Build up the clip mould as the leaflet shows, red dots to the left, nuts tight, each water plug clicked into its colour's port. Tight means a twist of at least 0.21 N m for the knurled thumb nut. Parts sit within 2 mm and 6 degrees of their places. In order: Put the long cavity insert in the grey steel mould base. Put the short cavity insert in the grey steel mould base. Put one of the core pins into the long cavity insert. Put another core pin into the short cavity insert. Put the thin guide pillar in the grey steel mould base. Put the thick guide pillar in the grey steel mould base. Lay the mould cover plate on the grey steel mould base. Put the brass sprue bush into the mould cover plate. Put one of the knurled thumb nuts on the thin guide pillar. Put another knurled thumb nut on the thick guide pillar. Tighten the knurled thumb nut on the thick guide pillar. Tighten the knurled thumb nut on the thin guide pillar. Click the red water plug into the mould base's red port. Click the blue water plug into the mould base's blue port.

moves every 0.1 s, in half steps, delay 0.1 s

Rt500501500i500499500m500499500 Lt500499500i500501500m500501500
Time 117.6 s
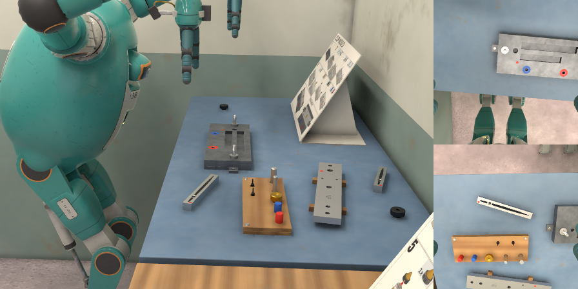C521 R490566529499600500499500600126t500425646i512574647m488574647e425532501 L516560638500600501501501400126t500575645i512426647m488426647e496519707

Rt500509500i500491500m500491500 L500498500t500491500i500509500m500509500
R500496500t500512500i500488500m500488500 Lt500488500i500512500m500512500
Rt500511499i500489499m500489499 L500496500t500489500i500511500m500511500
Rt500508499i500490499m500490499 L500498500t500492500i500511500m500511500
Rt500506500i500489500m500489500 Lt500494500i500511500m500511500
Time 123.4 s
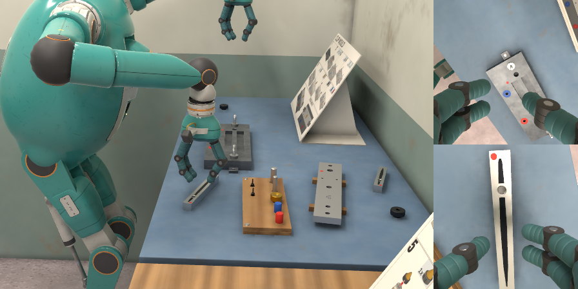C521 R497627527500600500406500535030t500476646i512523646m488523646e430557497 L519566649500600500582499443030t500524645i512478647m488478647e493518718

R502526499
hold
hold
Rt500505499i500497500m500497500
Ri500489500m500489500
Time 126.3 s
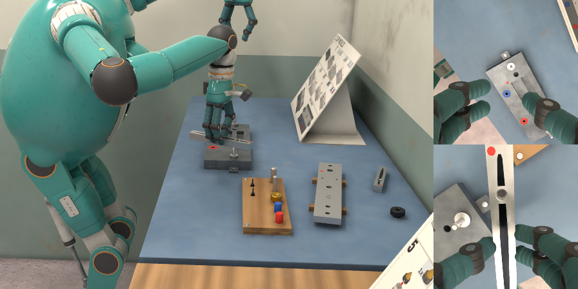C521 R508613560500600500457500410014t500483644i512514646m488514646e455569506 L519566649500600500582499443030t500524645i512478647m488478647e493518718

R523496575502402499500e563498538
R523498575502402499500e563496543
R525494575501402497500e560500546
R523498575501402497500e558508552
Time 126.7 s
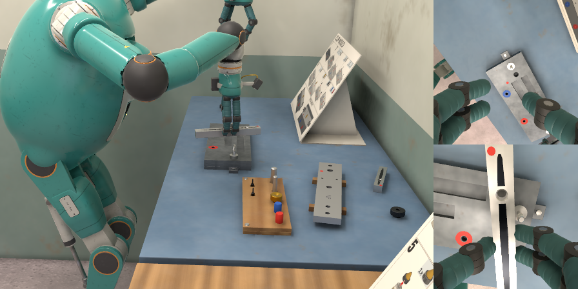C521 R514613576500600500527500404014t500483644i512514646m488514646e469568515 L519566649500600500582499443030t500524645i512478647m488478647e493518718

R523498575501402497500e557490553
R525496575501404497500t500523489e555482554
R523498575499404498500e550492558
R522516574500404500500
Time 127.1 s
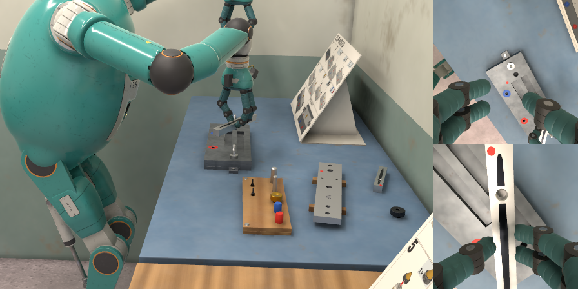C521 R519613592500600500584500445014t500483644i512514646m488514646e481567526 L519566649500600500582499443030t500524645i512478647m488478647e493518718

R521528567501412497500
R512544543502442499500
R505546520502474499500
R500530504500492500500
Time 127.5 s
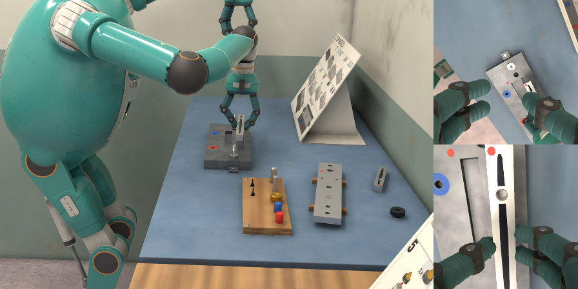C521 R523621604500600500600500495014t500483644i512514646m488514646e489570537 L519566649500600500582499443030t500524645i512478647m488478647e493518718

hold
hold
hold
hold
R504506498503500505500
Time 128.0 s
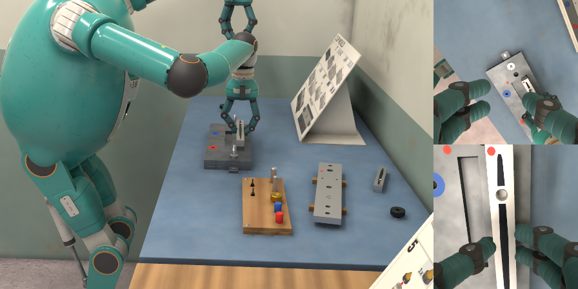C521 R523623604500600500600500497014t500483644i512514646m488514646e489572538 L519566649500600500582499443030t500524645i512478647m488478647e493518718

R504514498503502510500
R502512499502502508500
R502506499
R502502499
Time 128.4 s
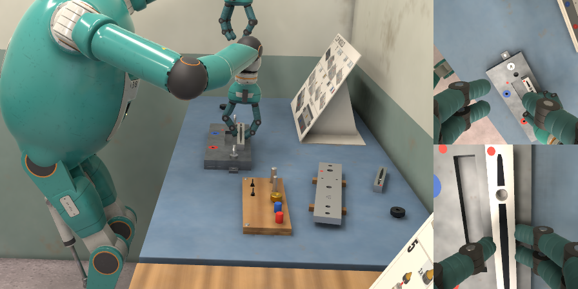C521 R523626604495600502600505496014t500483644i512514646m488514646e489574539 L519566649500600500582499443030t500524645i512478647m488478647e493518718

R502502499
R502500499
R501500497
R500500496
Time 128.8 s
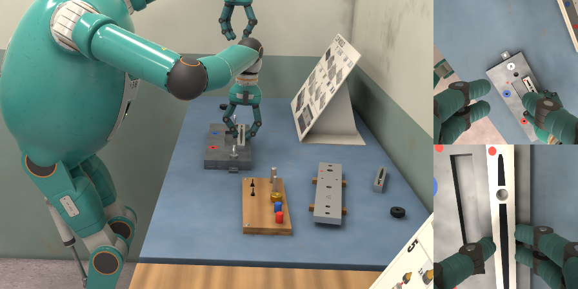C521 R523627604495600502600505496014t500483644i512514646m488514646e488574539 L519566649500600500582499443030t500524645i512478647m488478647e493518718

R500500496
R499500498498500496500
R498500501497500493500
R498502501497500493500
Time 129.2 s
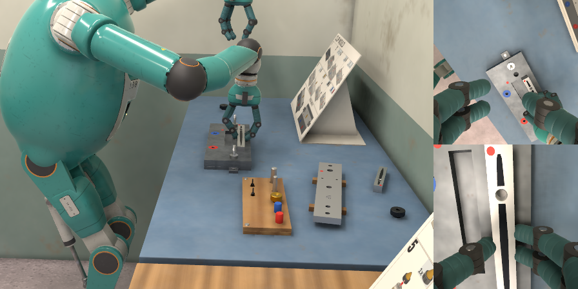C521 R523627603496600501600504496014t500483644i512514646m488514646e488574538 L519566649500600500582499443030t500524645i512478647m488478647e493518718

R499502503497500495500
hold
hold
hold
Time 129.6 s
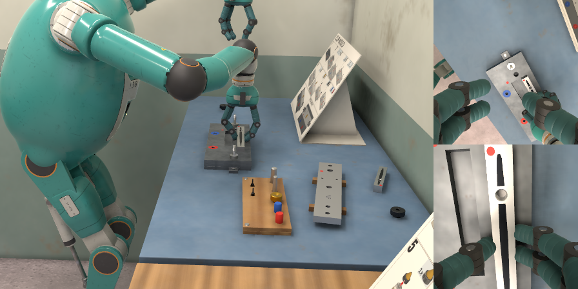C521 R523628603500600499600500496014t500483644i512514646m488514646e488574538 L519566649500600500582499443030t500524645i512478647m488478647e493518718

R500500500t500512495i500490496m500490496
Rt500501500i500499500m500499500
Rt500499500i500501500m500502500
Rt500498500i500503500m500503500
Rt500498499i500503500m500503500
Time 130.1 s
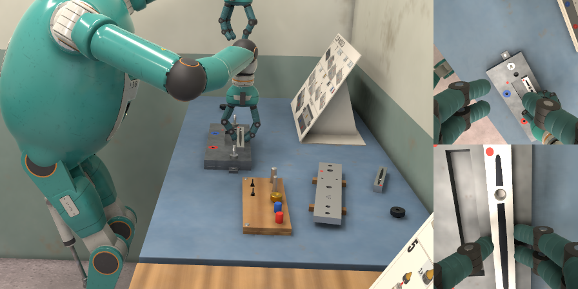C521 R523628604500600499600500496016t500481645i512514646m488514646e488574538 L519566649500600500582499443030t500524645i512478647m488478647e493518718

Ri500503500
Rm500502500
Rt500502500
Rt500502500
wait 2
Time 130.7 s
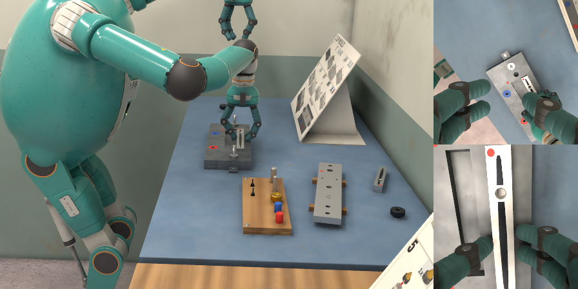C521 R523628604500600499600500496021t500480644i512518646m488518646e488574538 L519566649500600500582499443030t500524645i512478647m488478647e493518718

hold
R500476500
R503452501498508501500
R508444503500542500500t500499500i500502500m500503500
R512452506500576500500t500498501
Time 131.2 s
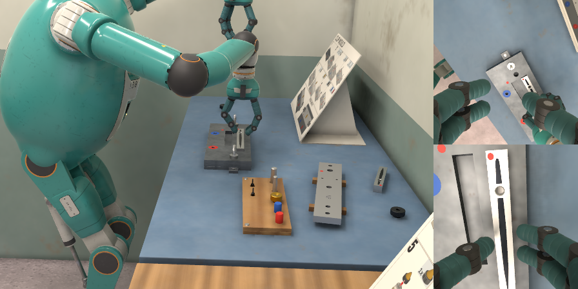C521 R523623603500600499600500494021t500481644i512518646m488518646e489572538 L519566649500600500582499443030t500524645i512478647m488478647e493518718

R513466505500594500500i500502500
R514476506500598500500e511480510
R516486506500598500500e511480508
R516488506500598500500t500499500
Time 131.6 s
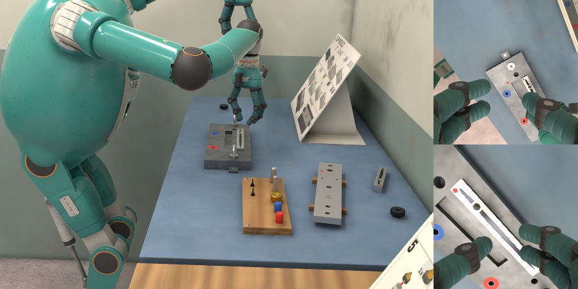C521 R526615605500600499571500429025t500479645i512520646m488521646e491569540 L519566649500600500582500443030t500524645i512478647m488478647e493518718

R514492506500600500500
R516492506500600500500
R514496506500598500500
R514496506500598500500e508484507
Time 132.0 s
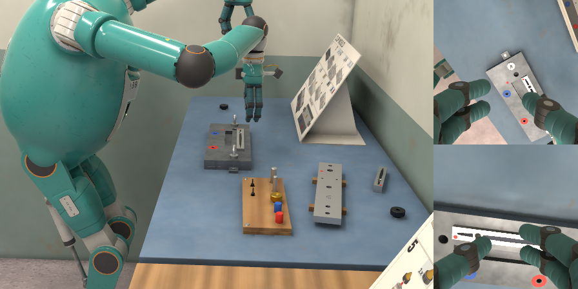C521 R530613606500600499505499400026t500478645i512521646m488521646e492568543 L519566649500600500582499443030t500524645i512478647m488478647e493518718

R514496506500598500500e507480505
R516496506500598500500
R514498506501598502500
R514498506501598502500
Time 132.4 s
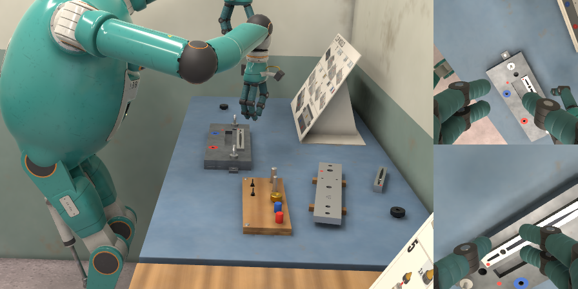C521 R533612607500600499438500422026t500478645i512521646m488521646e494566545 L519566649500600500582499443030t500524645i512478647m488478647e493518718

R514498506500598500500
R515498504500596500500
R511498504500580500500
R509498505500560500500e503496505
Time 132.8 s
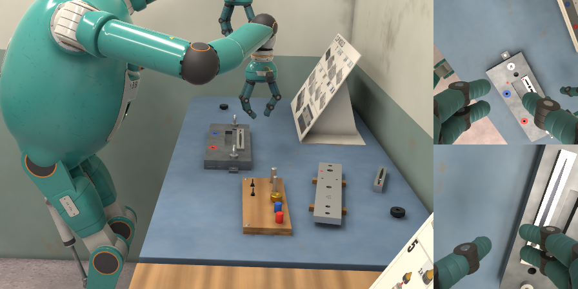C521 R536612609500600500402500481026t500478645i512521646m488521646e495567547 L519566649500600500582499443030t500524645i512478647m488478647e493518718

R505498502500534500500e503492501
hold
hold
R500500500
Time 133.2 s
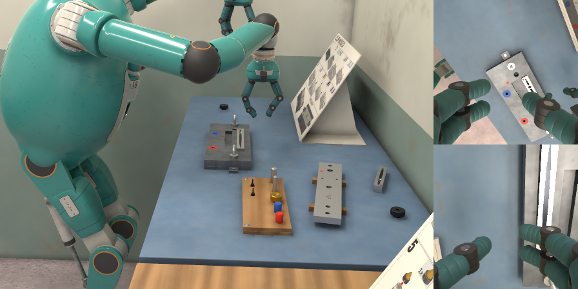C521 R537611609500600500400500502026t500478645i512521646m488521646e495567548 L519566649500600500582499443030t500524645i512478647m488478647e493518718

hold
B501498501
B502495502
B502491503
B503487505
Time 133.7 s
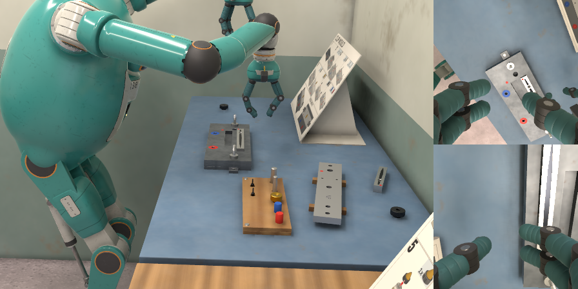C521 R537611608500600500400500501026t500478645i512521646m488521646e496566548 L520566649500600499583499444030t500524645i512478647m488478647e493518717

B505483506
B506479508
B507476509
B508473510
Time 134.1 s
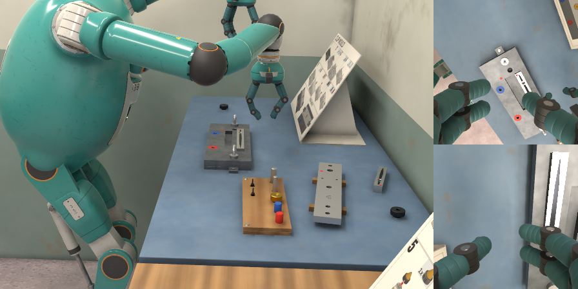C521 R540611603500600500400500499026t500478645i512521646m488521646e499566542 L522566643500600499584499445030t500524645i512478647m488478647e494518712

B509471511
R500500500 B509468512
B510466512
B511465513
